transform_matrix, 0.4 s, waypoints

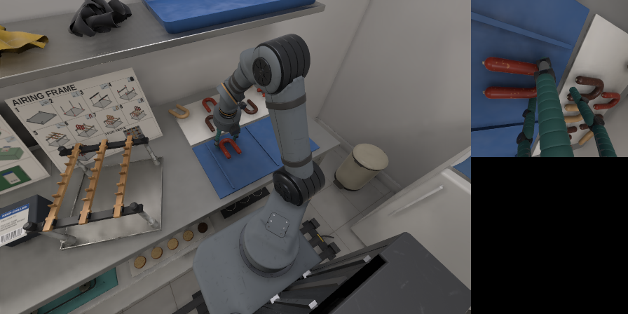R 530 -108 31, 28 0 -96, 48 86 14, 85. Base. Camera 3 132 669, 51 -30 -81, -50 -87 0
matrix: -0.830 0.483 0.280 0.530 0.502 0.865 -0.003 -0.108 -0.243 0.138 -0.960 0.031; gripper: 0.085
base: 0.000 0.000 0.000

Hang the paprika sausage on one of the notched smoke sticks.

matrix: -0.865 0.502 0.013 0.535 0.502 0.865 0.000 -0.107 -0.011 0.007 -1.000 0.023
